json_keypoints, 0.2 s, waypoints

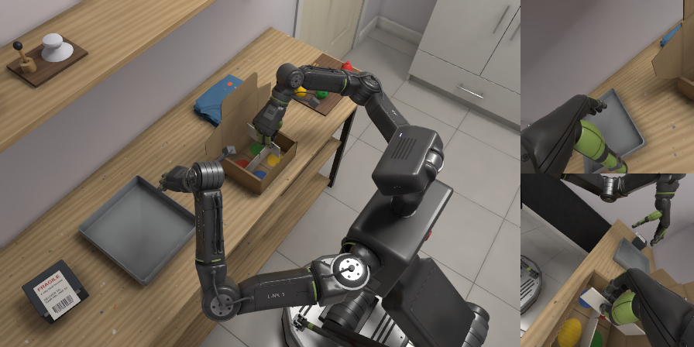R 468 -34 948, 1 -1 -100, 0 100 -1, 0, tips 14 39 124, 23 53 125, 4 51 125, -10 43 56, -22 41 51. L 513 290 1007, 0 0 -100, -100 0 0, 96, tips 15 12 123, 21 -106 124, 4 -106 125, -13 -107 122, -28 -104 102. Base. Camera -9 693 2015, 33 -47 -82, -80 -61 3
{"right": {"points": [467.2, -33.3, 1068.0, 468.0, -44.1, 948.1, 467.9, -24.1, 947.9], "thumb": [14.3, 39.3, 123.7], "index": [22.8, 53.2, 124.6], "middle": [4.4, 50.8, 125.1], "ring": [-10.3, 43.0, 55.7], "little": [-21.8, 41.4, 50.9]}, "left": {"points": [513.0, 290.7, 1126.6, 454.8, 290.4, 1006.8, 570.8, 290.5, 1006.5], "thumb": [15.1, 12.0, 123.1], "index": [21.1, -105.6, 124.2], "middle": [4.0, -106.2, 125.3], "ring": [-12.5, -106.9, 121.5], "little": [-28.1, -104.4, 102.2]}, "base": [0.0, 0.0, 0.000]}

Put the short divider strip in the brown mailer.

{"right": {"points": [468.7, -34.8, 1067.5, 469.2, -44.7, 947.5, 468.9, -24.7, 947.5], "thumb": [13.6, 56.3, 116.7], "index": [21.7, 46.4, 121.7], "middle": [5.7, 40.6, 119.4], "ring": [-10.6, 43.3, 55.4], "little": [-21.4, 41.3, 50.8]}, "left": {"points": [512.9, 290.7, 1126.6, 454.7, 290.6, 1006.8, 570.7, 290.6, 1006.5]}, "base": [0.1, -0.1, 0.000]}
